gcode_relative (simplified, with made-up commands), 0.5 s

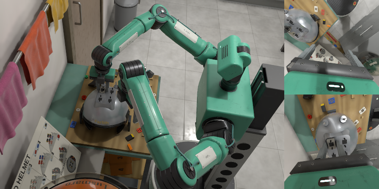R 616 25 262, -1 0 -100, -100 -4 1, 33. L 462 240 415, -1 0 -100, -62 79 0, 110. Base. Camera 388 966 1350, 3 -66 -75, -98 -15 10

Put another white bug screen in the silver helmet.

T1 G91 G1 X-0.8 Y-4.2 Z15.2
